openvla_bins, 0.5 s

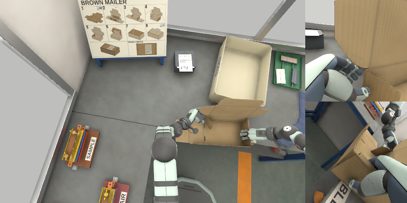R 499 195 968, -5 33 94, -99 -15 0, 4, tips 14 40 102, 20 55 105, 4 59 104, -11 60 102. L 277 83 983, 85 22 48, -11 96 -25, 26, tips 13 -20 104, 18 -58 105, 4 -58 105, -11 -59 102. Base. Camera 1827, 0 -33 -94

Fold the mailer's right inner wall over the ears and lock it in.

128 128 128 128 128 128 0 129 128 128 128 128 128 128 128 128 129 125 128 93 147 93 119 91 109 82 128 128 128 128 128 128 128 128 128 128 128 128 128 128 128
